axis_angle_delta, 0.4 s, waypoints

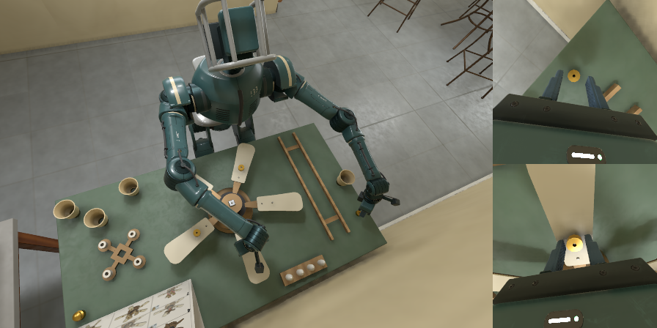R 608 -129 111, 0 0 -100, 9 -100 0, 37. L 660 430 61, 29 18 -94, 52 -85 0, 43. Base. Camera 653 -261 1024, -36 25 -90, 37 92 11

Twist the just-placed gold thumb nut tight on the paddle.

right position: 0.0 0.0 0.1; rotation: 0.00 0.00 1.00 54.2
